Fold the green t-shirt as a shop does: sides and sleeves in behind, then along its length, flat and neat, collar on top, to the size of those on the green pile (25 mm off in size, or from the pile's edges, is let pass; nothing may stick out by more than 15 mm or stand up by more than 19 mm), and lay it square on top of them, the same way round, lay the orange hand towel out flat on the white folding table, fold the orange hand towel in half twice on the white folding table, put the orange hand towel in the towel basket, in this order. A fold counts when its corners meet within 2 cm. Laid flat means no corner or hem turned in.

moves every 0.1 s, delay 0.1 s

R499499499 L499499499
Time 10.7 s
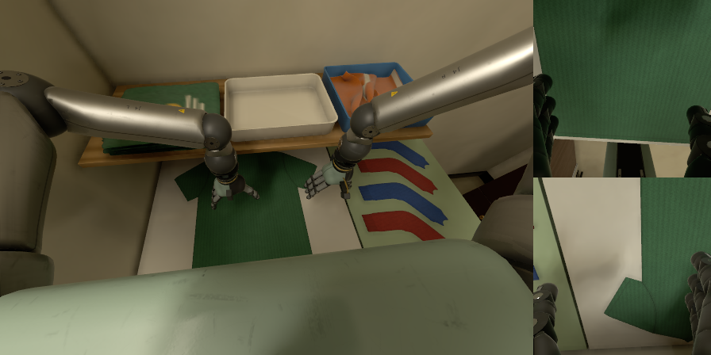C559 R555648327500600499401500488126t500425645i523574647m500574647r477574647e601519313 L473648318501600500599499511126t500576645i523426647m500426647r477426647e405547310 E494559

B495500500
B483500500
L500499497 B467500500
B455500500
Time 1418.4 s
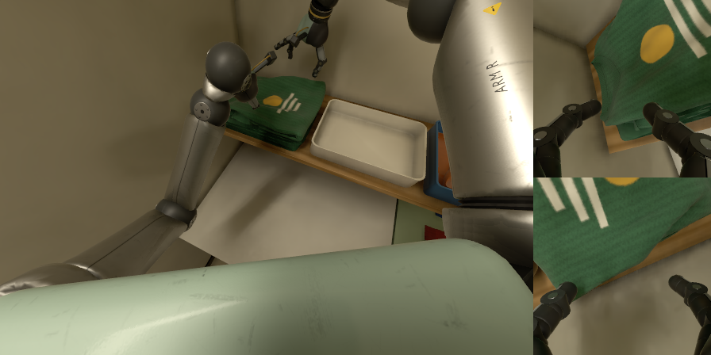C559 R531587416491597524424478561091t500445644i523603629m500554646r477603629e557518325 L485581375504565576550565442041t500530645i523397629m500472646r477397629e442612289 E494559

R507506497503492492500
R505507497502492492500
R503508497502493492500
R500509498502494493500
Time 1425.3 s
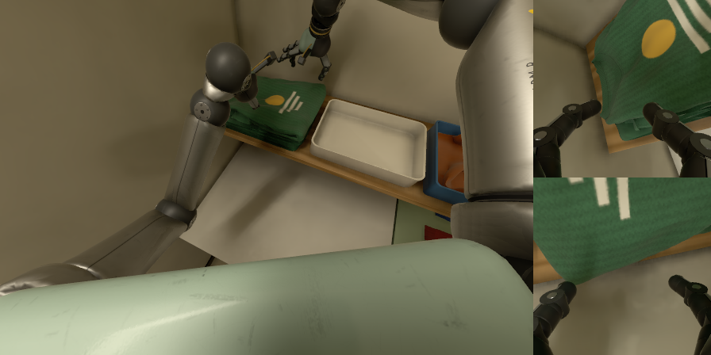C559 R536592417499593535412482544092t500444645i523603629m500554646r477603629e569520325 L485581375504565576550565442041t500530645i523397629m500472646r477397629e442612289 E494559

hold
hold
hold
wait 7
R499497496498504502500t500502500m500498500
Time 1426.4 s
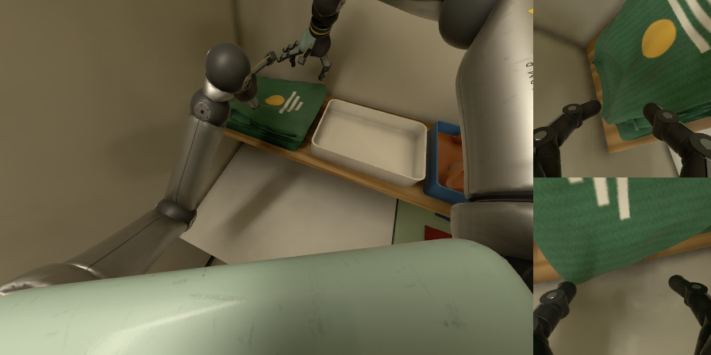C559 R536592417499594535412482544092t500444645i523603629m500554646r477603629e569520324 L485581375504565576550565442041t500530645i523397629m500472646r477397629e442612289 E494559

R499495495497508505500t500505500m500494500
R499494494496510506500t500508500m500491500
R500494494495510506500t500511500m500489500
R500494494495510506500m500489500
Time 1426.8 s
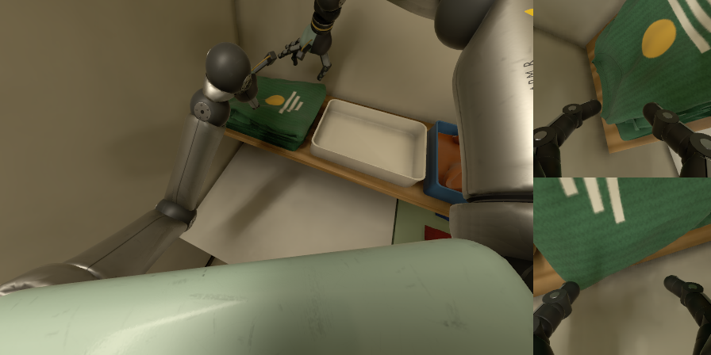C559 R535590416496595530421478557078t500451645i523603629m500546646r477603629e567520325 L485581375504565576550565442041t500530645i523397629m500472646r477397629e442612289 E494559

R500494493495511506500t500507500m500495500
R499494493495512507500t500505500m500495500e488500501
R499494493495512507500t500497500m500499500e488498500
R501493492495513507500t500504500i500499502m500484498r500499501e489498501
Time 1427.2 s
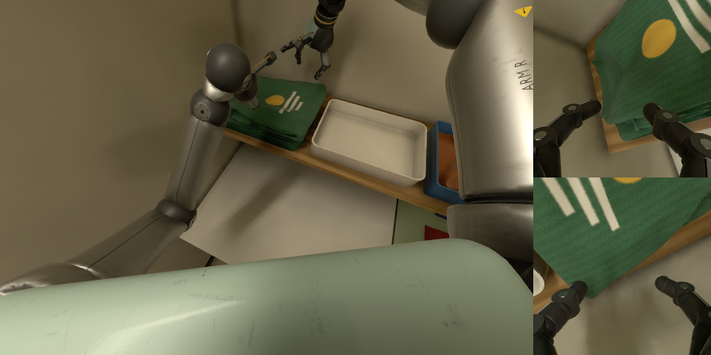C559 R535588414491597525432476569066t500457645i523603629m500540646r477603629e565520325 L485581375504565576550565442041t500530645i523397629m500472646r477397629e442612289 E494559

R501493492494513508500t500501500i500500501m500499500r500500499e489499501
R501494492494513508500t500505500e493499500
R500494492494514508500m500506501r500501499e495501500
R501495491495514509500r500504497e506502500
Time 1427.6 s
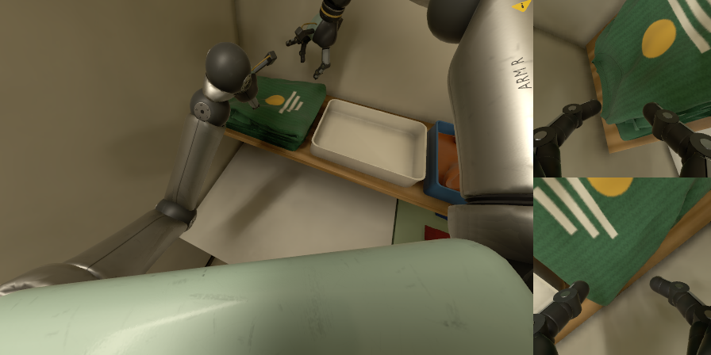C559 R536585412484597518453476585061t500459645i523602630m500537646r477600632e564518324 L485581375504565576550565442041t500530645i523397629m500472646r477397629e442612289 E494559

R501495491497514509500i500501499r500504496e518500498
R502496491499513509500r500502498e530500495
R502496491500513510500i500502498e534502494
R502496491501513510500e534506494
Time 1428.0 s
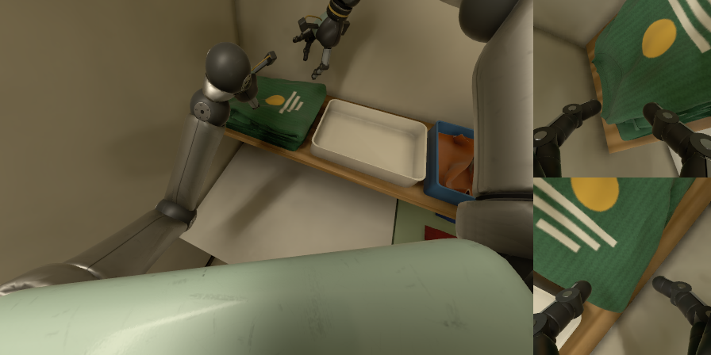C559 R536584409475595519472474592060t500460645i523601631m500538647r477603629e573517323 L485581375504565576550565442041t500530645i523397629m500472646r477397629e442612289 E494559

R501496491501513509500
R500496492501512508500
R500496493501511508500
R500497493500510508500
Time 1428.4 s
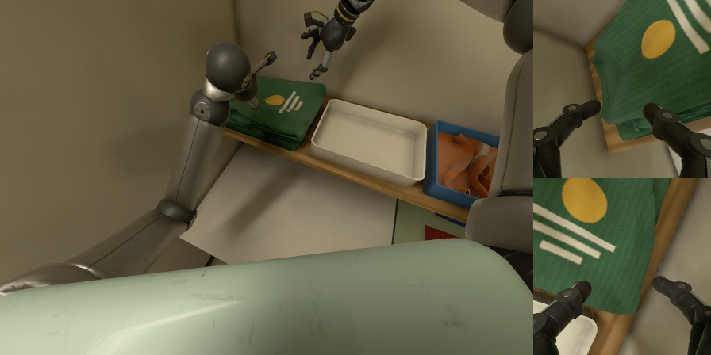C559 R537582406467590527496470595060t500460645i523601631m500538647r477603629e591520318 L485581375504565576550565442041t500530645i523397629m500472646r477397629e441612289 E494559

R501497493500510508500
R500496494501510507500
R500497494501509507500
R500498495500505504500
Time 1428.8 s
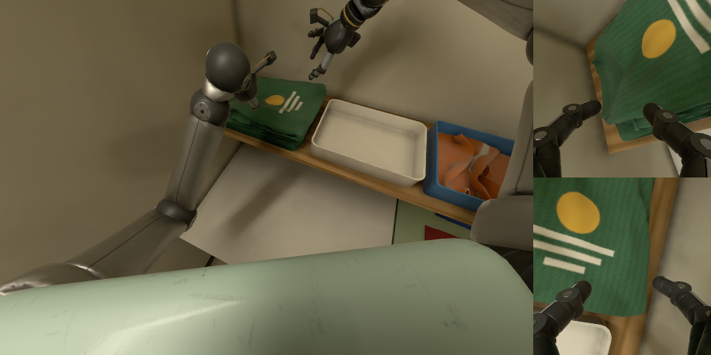C559 R537581405462587532512470595060t500460645i523601631m500538647r477603629e598523316 L485581375504565576550565442041t500530645i523397629m500472646r477397629e441612289 E494559

hold
R497499498500500500500
hold
hold
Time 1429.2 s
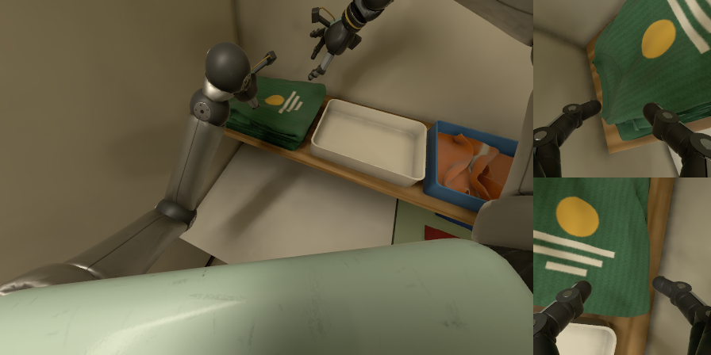C559 R537581404461586533515471594060t500460645i523601631m500538647r477603629e601525315 L485581375504565576550565442041t500530645i523397629m500472646r477397629e442612289 E494559

B500500499
R500498498 B495501492
B486504478
B476507461
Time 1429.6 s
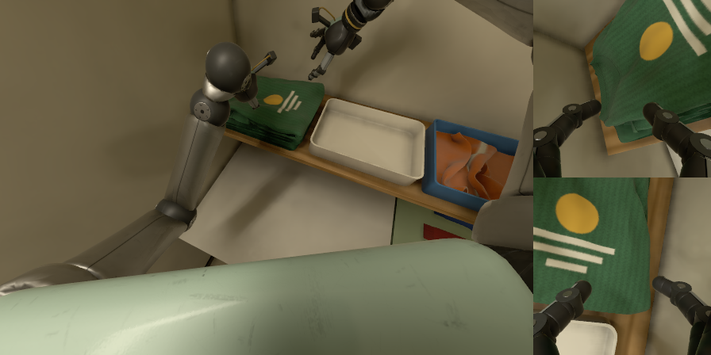C559 R537582404461586532515471595060t500460645i523601631m500538647r477603629e601525312 L485582375504565576550564442041t500530645i523397629m500472646r477397629e442612287 E494559

B468510447
B462512439
B458514433
B457514431
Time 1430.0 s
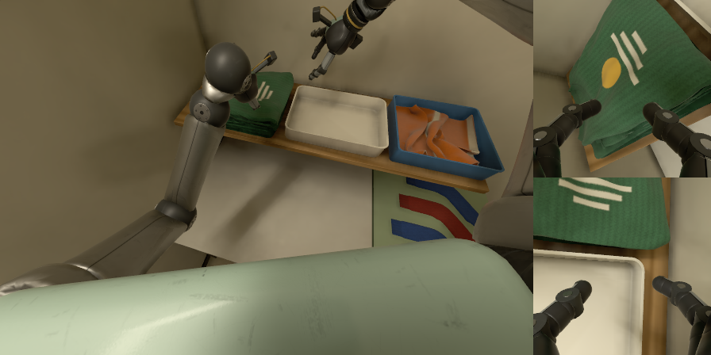C559 R537580403461586533515471594060t500460645i523601631m500538647r477603629e599525319 L485581374504565576550565442041t500530645i523397629m500472646r477397629e439612290 E494559

B459514432
B465512441
B471510451
B479507465
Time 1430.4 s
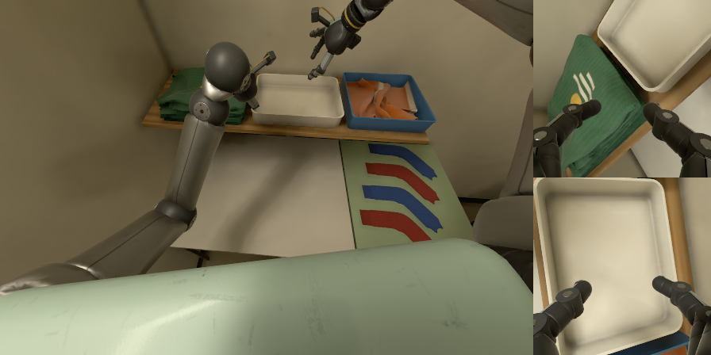C559 R537581405461586533515471594060t500460645i523601631m500538647r477603629e600525317 L485581376504565576550565442041t500530645i523397629m500472646r477397629e441612291 E494559

B488503480
hold
hold
hold
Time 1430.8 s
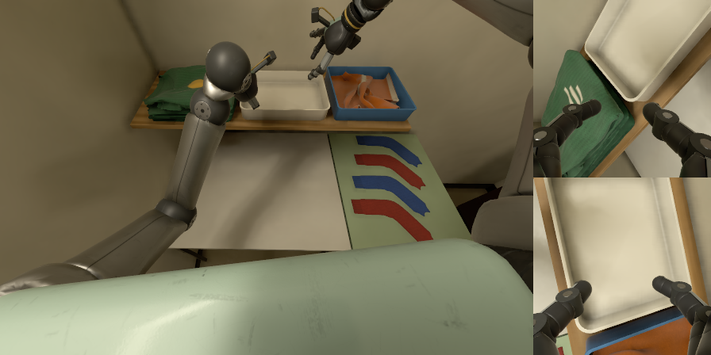C559 R537581405461586533515471594060t500460645i523601631m500538647r477603629e600525316 L485581376504565576550565442041t500530645i523397629m500472646r477397629e441612291 E494559

hold
hold
hold
hold
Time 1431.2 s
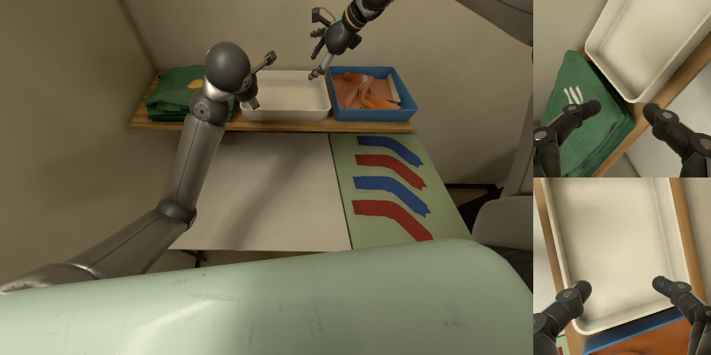C559 R537581404461586533515471594060t500460645i523601631m500538647r477603629e601525315 L485581375504565576550565442041t500530645i523397629m500472646r477397629e441612289 E494559

hold
hold
hold
L492499503500497498500t500504500m500496500
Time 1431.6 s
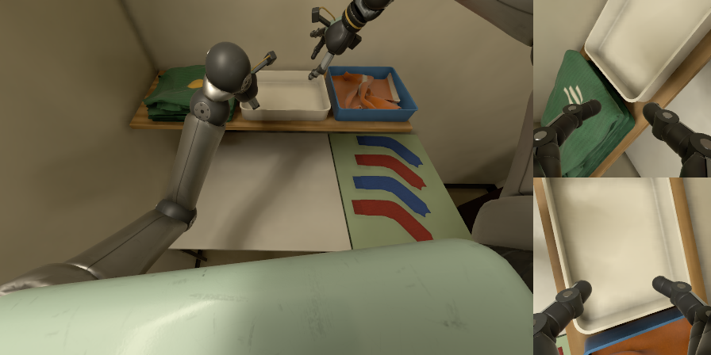C559 R537581404461586533515471594060t500460645i523601631m500538647r477603629e601525315 L485582375504565576550565442041t500530645i523397629m500472646r477397629e441612289 E494559

L486499506500494496500t500507500m500493500
L483499509500493495500t500510500m500490500
L483499510500493494500t500512500m500488500
L483500511500493494500t500513500m500488500
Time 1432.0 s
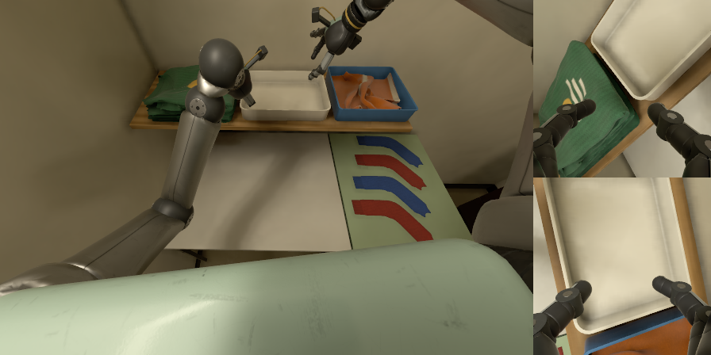C559 R537581404461586533515471594060t500460645i523601631m500538647r477603629e601525315 L480581379502565576558561446054t500536645i523397629m500465646r477397629e439612290 E494559

L483500511499492495500t500513500m500488500
L483500511499492495500t500513500m500488500
L483501511500491494500t500510500m500490500
L482502511500491493500m500494500
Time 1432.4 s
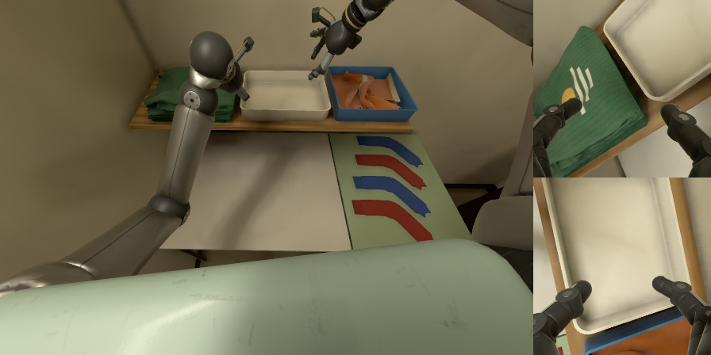C559 R537581404461586533515471594060t500460645i523601631m500538647r477603629e601525315 L472582385498566575571554455085t500552645i523397629m500449647r477397629e436610292 E494559

L482502511500491493500
L483502512500491493500
L484503512500490493500
L484504512499490493500
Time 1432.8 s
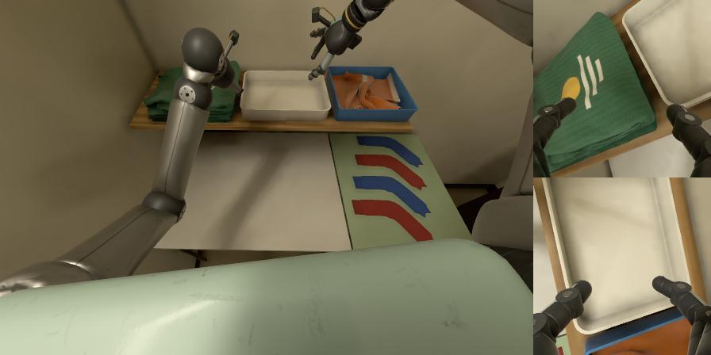C559 R537581404461586533515471594060t500460645i523601631m500538647r477603629e601525315 L466583390495567574580547463090t500555645i523397629m500447647r477397629e435609293 E494559

L484504512499490493500
L485504512500490493500
L486505511500490493500
L487505510500490493500
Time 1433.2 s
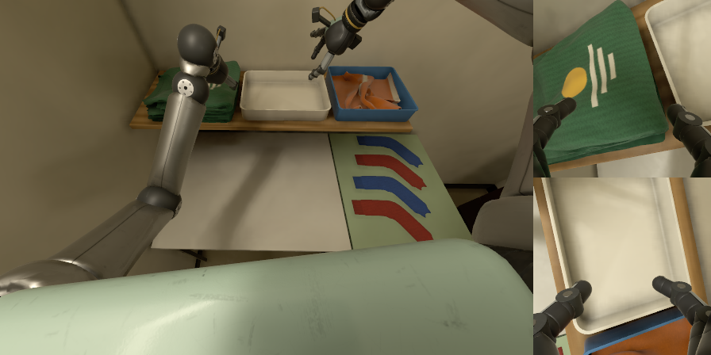C559 R537581404461586533515471594060t500460645i523601631m500538647r477603629e601525315 L459586397491569572591536477091t500555645i523397629m500447647r477397629e432606295 E494559

L487505510500490493500
L488506510500490494500
L489507510499491494500
L491507509499491493500
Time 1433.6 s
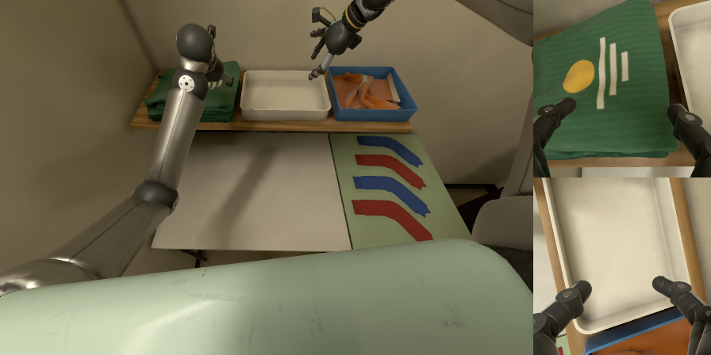C559 R537581404461586533515471594060t500460645i523601631m500538647r477603629e601525315 L454589402487571570596527491091t500555645i523397629m500447647r477397629e431604297 E494559

L492507508500492493500
L492509507500495494500
L493513507500498493500
L494518506500500493500
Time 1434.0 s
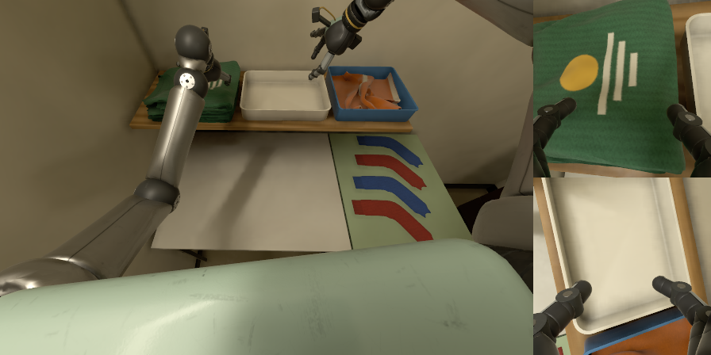C559 R537581404461586533515471594060t500460645i523601631m500538647r477603629e601525314 L451594406489572568599516499091t500555645i523397629m500447647r477397629e433604296 E494559

L495521505500500493500
L495522505501500493500
L496522504501500494500
L497514502500500497500
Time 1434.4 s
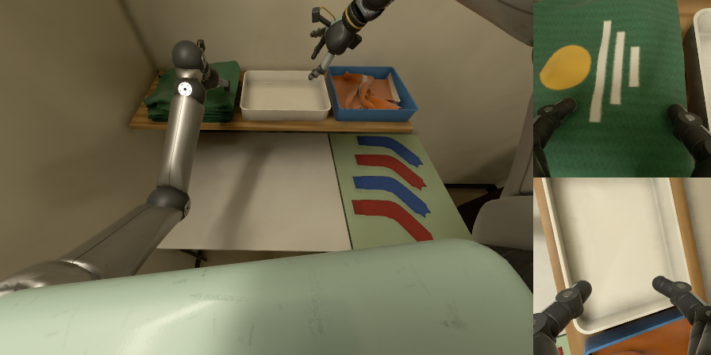C559 R537581404461586533515471594060t500460645i523601631m500538647r477603629e601525314 L449604409496573568600506499091t500555645i523397629m500447647r477397629e439609293 E494559

L498504499500500499500
hold
hold
hold
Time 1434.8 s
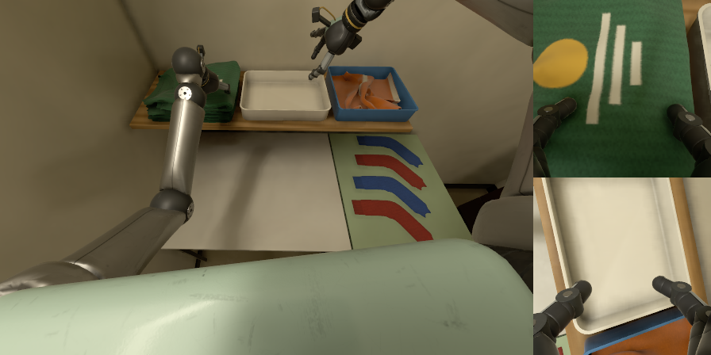C559 R537581404461586533515471594060t500460645i523601631m500538647r477603629e601525315 L449605409497573568600505499091t500555645i523397629m500447647r477397629e440609292 E494559

hold
hold
L498498499
hold
L499498498
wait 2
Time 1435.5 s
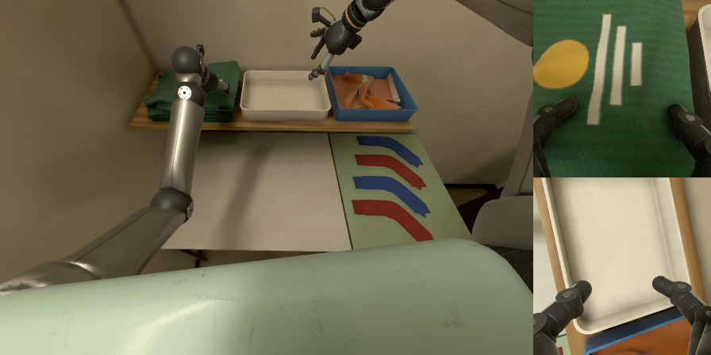C559 R537581404461586533515471594060t500460645i523601631m500538647r477603629e601525315 L449605409497573568600505499091t500555645i523397629m500447647r477397629e440609293 E494559

L499500499
hold
L499500499
L499500500
L499501500
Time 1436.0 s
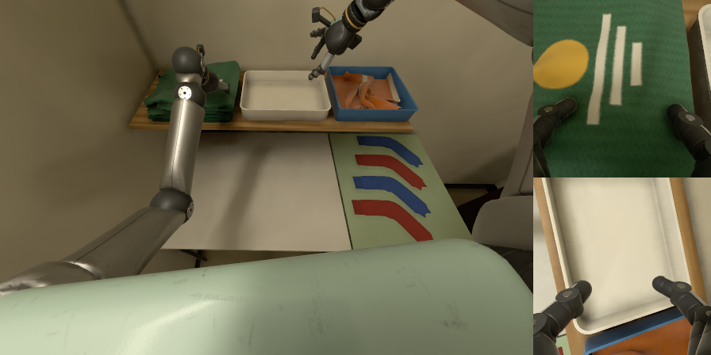C559 R537581404461586533515471594060t500460645i523601631m500538647r477603629e601525315 L449605409497573568600505499091t500555645i523397629m500447647r477397629e440609293 E494559

hold
L499501499
L499500500
L499500500
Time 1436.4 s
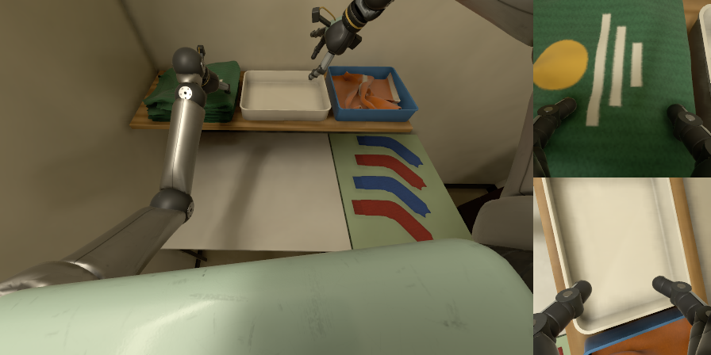C559 R537581404461586533515471594060t500460645i523601631m500538647r477603629e601525315 L449606410497573568600505499091t500555645i523397629m500446647r477397629e440609293 E494559

hold
hold
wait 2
L499500499
L499501500
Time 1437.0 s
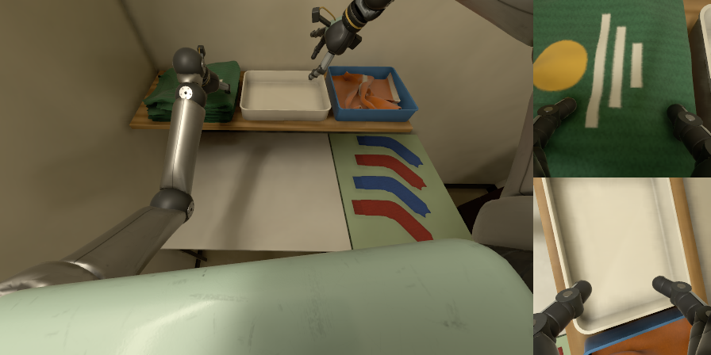C559 R537581404461586533515471594060t500460645i523601631m500538647r477603629e601525315 L449606410497573568600505499091t500555645i523397629m500446647r477397629e440609293 E494559

L499501500
L498500500
L498500500
L499500499
